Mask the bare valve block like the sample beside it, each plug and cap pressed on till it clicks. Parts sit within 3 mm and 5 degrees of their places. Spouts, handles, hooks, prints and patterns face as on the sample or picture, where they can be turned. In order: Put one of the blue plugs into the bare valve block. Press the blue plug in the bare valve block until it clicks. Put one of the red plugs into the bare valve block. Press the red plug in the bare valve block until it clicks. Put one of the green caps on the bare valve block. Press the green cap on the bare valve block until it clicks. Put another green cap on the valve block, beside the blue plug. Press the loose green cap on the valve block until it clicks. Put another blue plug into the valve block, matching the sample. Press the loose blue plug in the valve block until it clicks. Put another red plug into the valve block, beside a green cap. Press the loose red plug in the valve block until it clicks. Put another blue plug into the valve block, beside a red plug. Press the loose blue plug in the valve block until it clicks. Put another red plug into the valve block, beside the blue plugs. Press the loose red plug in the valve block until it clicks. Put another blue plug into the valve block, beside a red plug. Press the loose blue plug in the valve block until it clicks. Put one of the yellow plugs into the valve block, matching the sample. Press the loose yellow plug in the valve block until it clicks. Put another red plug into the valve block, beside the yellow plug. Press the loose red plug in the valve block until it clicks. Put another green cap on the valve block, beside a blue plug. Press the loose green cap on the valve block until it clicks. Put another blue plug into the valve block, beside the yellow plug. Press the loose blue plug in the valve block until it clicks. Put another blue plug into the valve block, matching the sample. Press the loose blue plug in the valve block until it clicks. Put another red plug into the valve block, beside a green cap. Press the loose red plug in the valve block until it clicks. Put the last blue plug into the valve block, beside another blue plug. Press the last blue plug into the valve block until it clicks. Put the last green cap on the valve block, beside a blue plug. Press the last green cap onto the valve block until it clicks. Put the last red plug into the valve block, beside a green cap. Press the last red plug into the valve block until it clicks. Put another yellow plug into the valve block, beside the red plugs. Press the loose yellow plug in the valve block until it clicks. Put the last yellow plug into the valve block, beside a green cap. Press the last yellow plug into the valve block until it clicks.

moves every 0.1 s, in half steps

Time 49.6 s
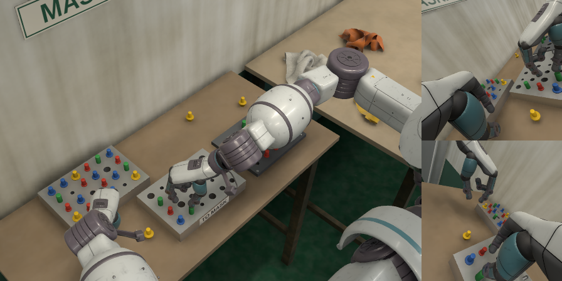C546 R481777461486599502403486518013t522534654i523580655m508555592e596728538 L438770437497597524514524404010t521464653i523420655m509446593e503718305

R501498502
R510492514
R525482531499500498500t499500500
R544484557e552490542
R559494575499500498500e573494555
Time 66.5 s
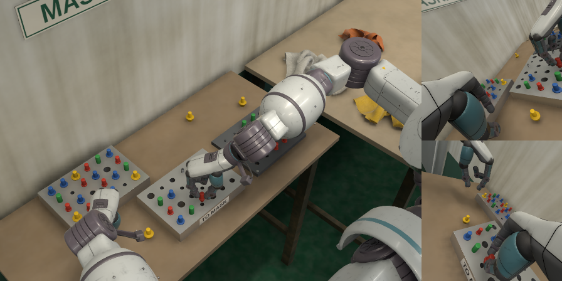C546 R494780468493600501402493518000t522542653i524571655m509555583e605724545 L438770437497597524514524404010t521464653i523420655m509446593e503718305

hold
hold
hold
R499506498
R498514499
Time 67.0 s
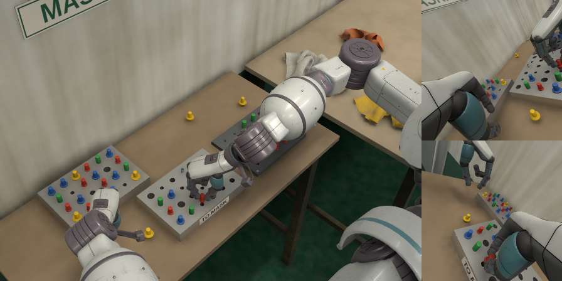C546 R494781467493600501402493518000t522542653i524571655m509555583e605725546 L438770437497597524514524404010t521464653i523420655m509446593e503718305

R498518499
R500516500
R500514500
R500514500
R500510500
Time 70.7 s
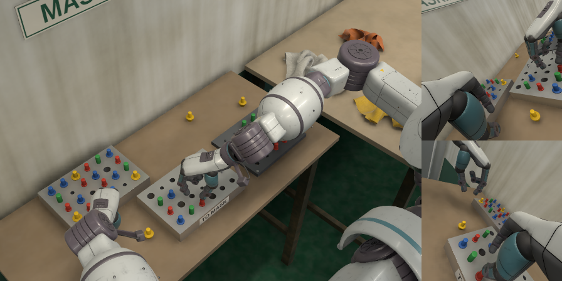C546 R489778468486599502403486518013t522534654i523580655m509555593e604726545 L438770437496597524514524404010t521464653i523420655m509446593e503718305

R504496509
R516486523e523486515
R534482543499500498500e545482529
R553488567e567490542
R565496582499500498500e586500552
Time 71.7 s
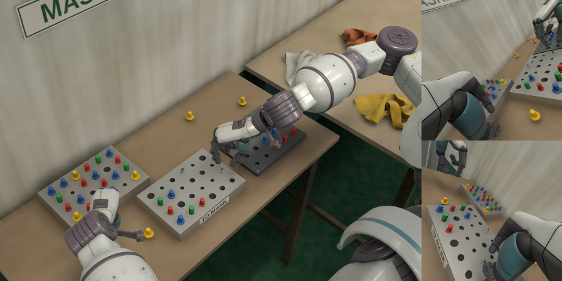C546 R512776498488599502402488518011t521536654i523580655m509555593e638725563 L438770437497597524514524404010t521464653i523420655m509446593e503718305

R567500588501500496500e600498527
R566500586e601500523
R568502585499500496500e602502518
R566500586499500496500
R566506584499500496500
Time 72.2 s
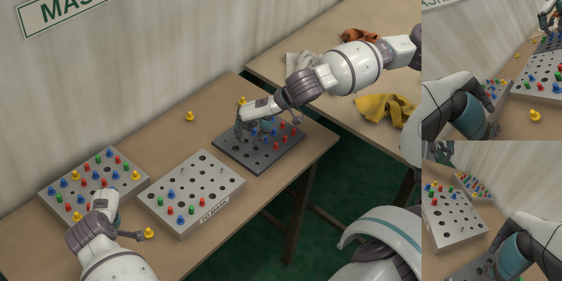C546 R530776521491600502402490518011t521536654i523580655m509555593e664725568 L438770437497597524514524404010t521464653i523420655m509446593e503718305

R563516583499500496500e590510505
R557530574e579514502
R544542557e558520499
R530554535499500498500
R513554517499500498500
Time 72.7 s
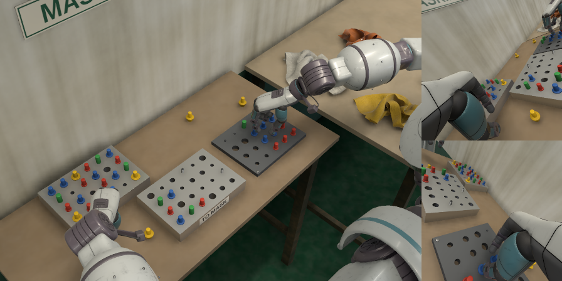C546 R543784537492600501402492518011t521536654i523580655m509555593e683730569 L438770437496597524514524404010t521464653i523420655m509446593e503718305

R503550505
R499536498
R499522498
hold
R500502500
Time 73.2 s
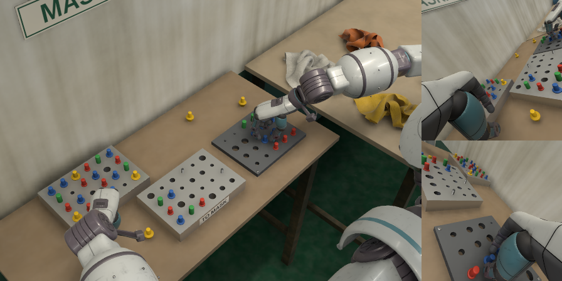C546 R544792538493600501402493518011t521536654i523580655m509555593e683735569 L438770437497597524514524404010t521464653i523420655m509446593e503718305

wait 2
Rt500504500i500495500
Rt500506500i500494500
Ri501494500
Rt500506500i501493500
Rt500505500i501494500
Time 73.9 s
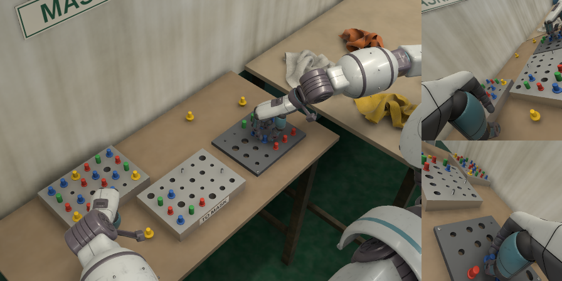C546 R544792538493600501402493518002t522542654i524573655m509555593e683735569 L438770437497597524514524404010t521464653i523420655m509446593e503718305

Rt500506500i501494500
Rt500504498i500496498m500500499
Rt501505498i501494498m500500496
hold
Ri501495498m500500496
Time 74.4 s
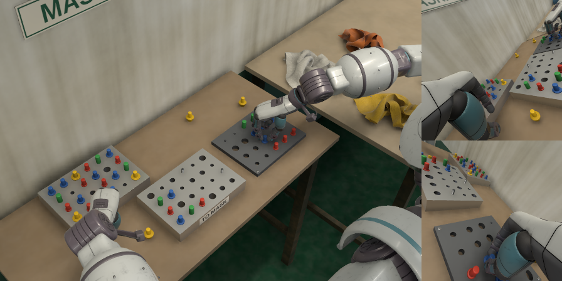C546 R544792538493600501402493518000t522543653i524572656m509555590e683735569 L438770437497597524514524404010t521464653i523420655m509446593e503718305

R500498500m500500496
R500492500
R500484500m500500496
R500478500e500482500
R500468500
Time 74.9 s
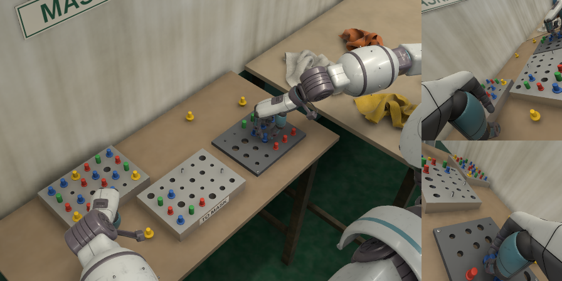C546 R544790538493600501402493518000t522543653i524572655m509555584e683733569 L438770437497597524514524404010t521464653i523420655m509446593e503718305

R500456500
R492446494
R480436480e473462499
R463438460
R445452440
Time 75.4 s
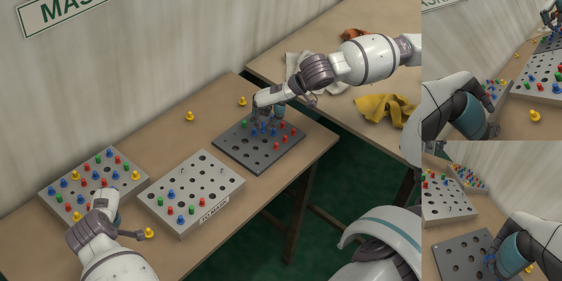C546 R540775534493600501402493518000t522543653i524572655m509555584e678725569 L438770437496597524514524404010t521464653i523420655m509446593e503718305

R433476427e403480495
R428490422e396482490
R428496422e399486487
R430500421e400490483
R430500421
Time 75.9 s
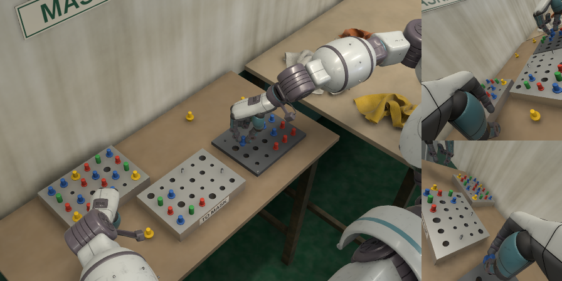C546 R522772514493600501402493518000t522543653i524572655m509555584e653721566 L438770437497597524514524404010t521464653i523420655m509446593e503718305

R427500420
R427500420e399496469
R427500420e402490464
R430500421e404488459
R431500421
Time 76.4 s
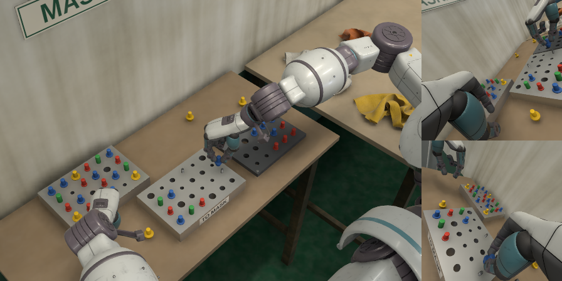C546 R503772494494600501402494518000t522543653i524572655m509555584e627719557 L438770437497597524514524404010t521464653i523420655m509446593e503718305

R432502423
R432506425e415502452
R439516435e423504452
R454528450
R473534470501500502500
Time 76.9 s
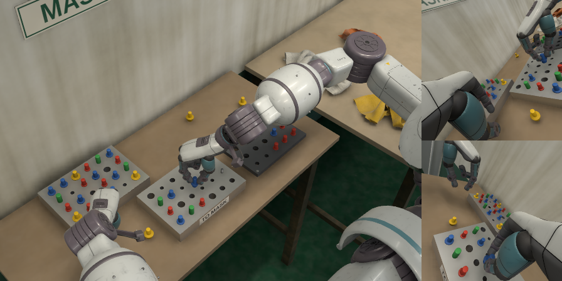C546 R487775476494600501402494518000t522543653i524572655m509555584e606720546 L437770436496597524514524404010t521464653i523420655m509446593e503718305

R491534488
R498522499
hold
R502504499
hold
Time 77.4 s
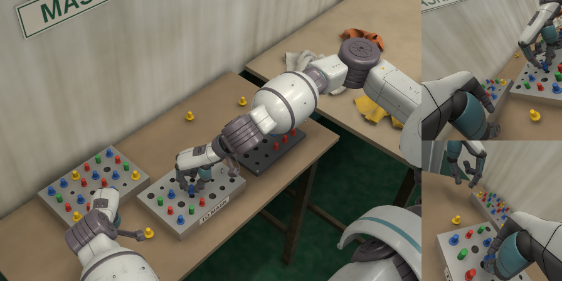C546 R486780475493600501402493518000t522543653i524572655m509555584e604724545 L438770437497597524514524404010t521464653i523420655m509446593e503718305

hold
R501506502
R502512501
R502516501
R502516499
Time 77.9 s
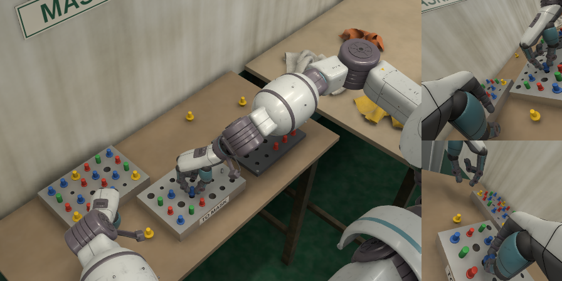C546 R486782475493600501402493518000t522543653i524572655m509555584e605725545 L438770437497597524514524404010t521464653i523420655m509446593e503718305

R500516500e498502499
R500514500
R500508500
hold
hold
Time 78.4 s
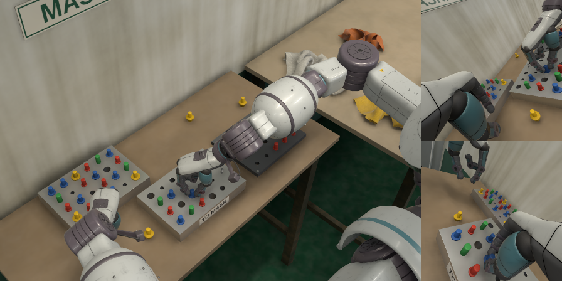C546 R486785475493600501402493518000t522543653i524572655m509555584e604726545 L438770437497597524514524404010t521464653i523420655m509446593e503718305

Rt500504499i500496499
Rt500501500i500499500
Rt500499500i500501500
hold
R500500500t500499500i500501500
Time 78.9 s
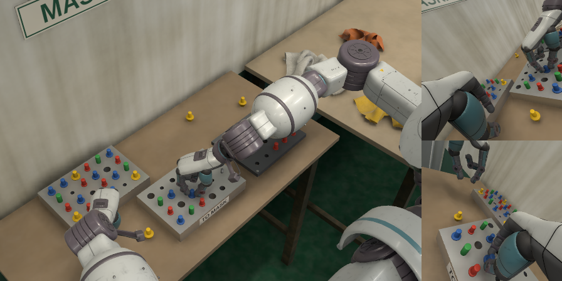C546 R486785475493600501402493518002t522542654i524573655m509555584e604726545 L438770437497597524514524404010t521464653i523420655m509446593e503718305

Rt500499500
Rt500497500i500503500
Rt500494500i499507499m500500502
Rt500495500i499506500m500500503
Ri499504500
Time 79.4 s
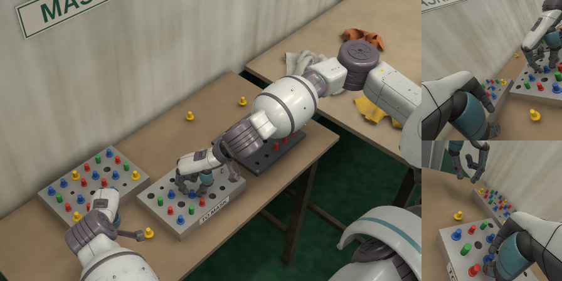C546 R486785475493600501402493518009t522537654i524579655m509555585e604726545 L438770437497597524514524404010t521464653i523420655m509446593e503718305

Rm500500503
Rm500500503
R500496500
R498476501501500504500m500500503
R494456502502500508500m500500503
R482462503503500510500
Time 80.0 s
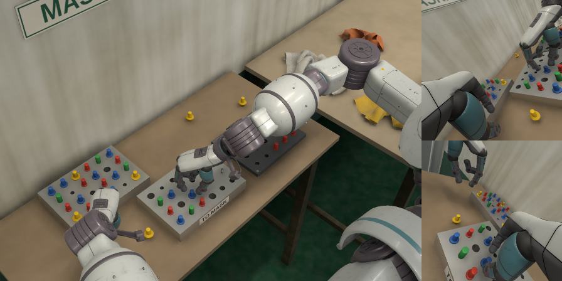C546 R486781475491600502402490518011t522536654i523580655m509554591e605725545 L438770437497597524514524404010t521464653i523420655m509446593e503718305

R470484506502500508500m500500502
R474510505502500506500e493508496
R488524501m500500501e495508497
R500530500
R504538501
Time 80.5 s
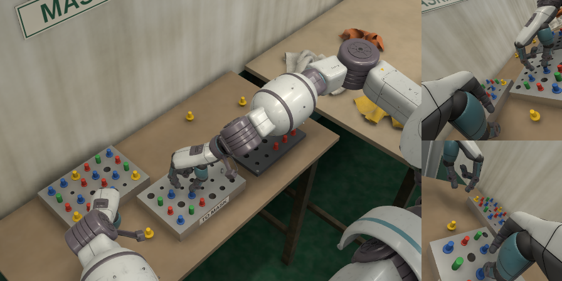C546 R482780475486599502403486518009t522537653i523580655m509554592e604725544 L438770436496597524514524404010t521464653i523420655m509446593e503718305

R501540502
R497534503
R491512504t501494502
R489492505t501493502
R490488503t501493502
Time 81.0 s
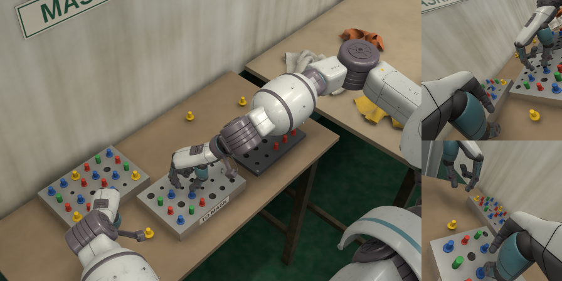C546 R481780476487599502402487518010t522536653i523580655m509554593e603725544 L438770437497597524514524404010t521464653i523420655m509446593e503718305

Rt500497501
Rt500501500
hold
R502498501
R513490511e518488512
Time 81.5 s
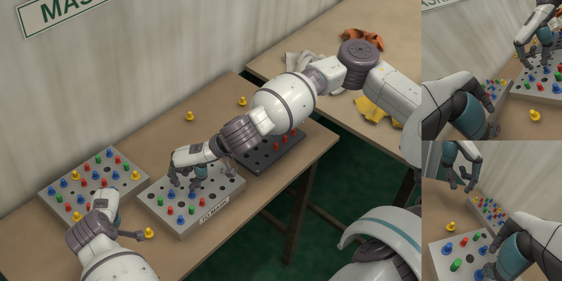C546 R481778476486599503403486518012t522535654i523580655m509554593e604725544 L438770437496597524514524404010t521464653i523420655m509446593e503718305

R531482525e535482524
R557484545499500498500e560486540
R578494560e579494549
R584498569497500497500e595498555
R587502570e598500551
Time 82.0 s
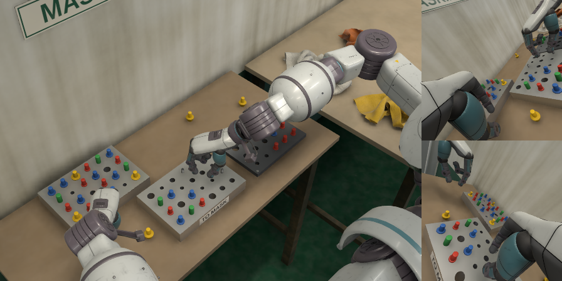C546 R496776487487599502402487518011t522535654i523580655m509554593e620722554 L438770437497597524514524404010t521464653i523420655m509446593e503718305

R586502568499500496500e599502546
R588500568e599496538
R588500568499500496500
R586500568499500496500
R586502568498500494500e604504526
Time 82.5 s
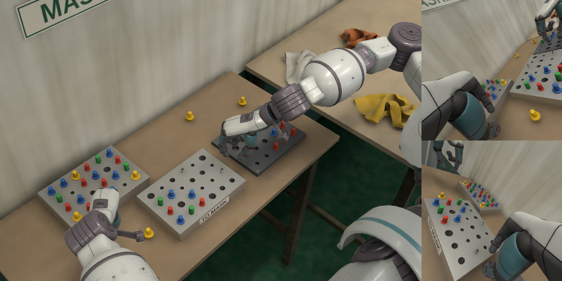C546 R519776505489599502402488518011t522535654i523580655m509554593e646723565 L438770437497597524514524404010t521464653i523420655m509446593e503718305

R586502568e609498521
R586500568499500496500e614494515
R586500568499500496500
R585510564
R580522561499500496500
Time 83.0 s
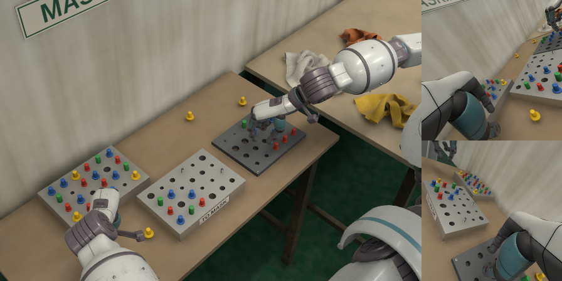C546 R541777522491600501402491518011t522535654i523580655m509554593e675724569 L438770437497597524514524404010t521464653i523420655m509446593e503718305

R566536553e582518497
R548550539501500496500e557516497
R526556520
R510552508
R502542499
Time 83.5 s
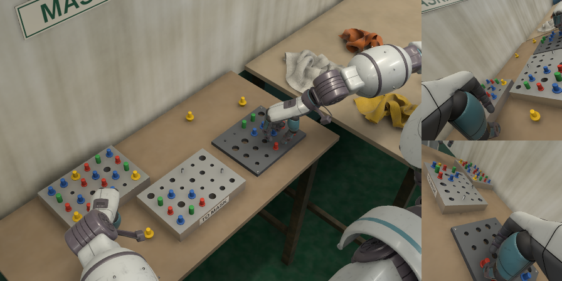C546 R552788530493600501402493518011t522535654i523580655m509554593e689730568 L438770437496597524514524404010t521464653i523420655m509446593e503718305

R500530500
R500514500
R500506500
hold
hold
Rt499504500i500498500
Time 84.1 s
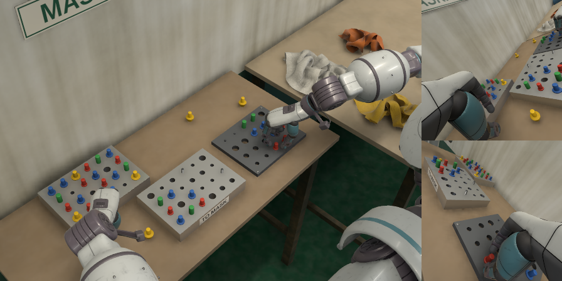C546 R552792530493600502402493518011t522535654i523580655m509554593e689732568 L438770437497597524514524404010t521464653i523420655m509446593e503718305

Rt500507499i501494500
hold
Rt500506500i501494500
Rt500504500i501494500
Rt500504500i501494500
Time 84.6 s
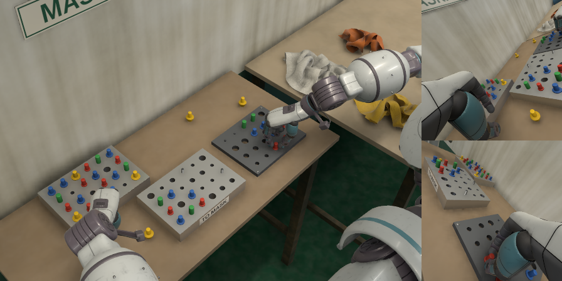C546 R552792530493600502402493518001t522543654i524573655m509554593e689732568 L438770437497597524514524404010t521464653i523420655m509446593e503718305

Rt500502499i500497499
Rt500504498i500496498m500500497
Rm500499496
Rt501507498i501493498
R500498500m500500496
